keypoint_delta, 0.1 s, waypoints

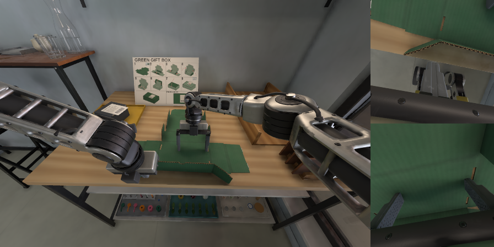R 33 431 346, -1 92 -38, 100 0 -2, 110. L -126 373 197, 2 98 22, 100 -2 -3, 0. Base. Head 0 40. Camera 448, 0 64 77, 100 0 0

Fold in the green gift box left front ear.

R501510498496500498506499500 L485534499494495520494494520 B500500500 E501500
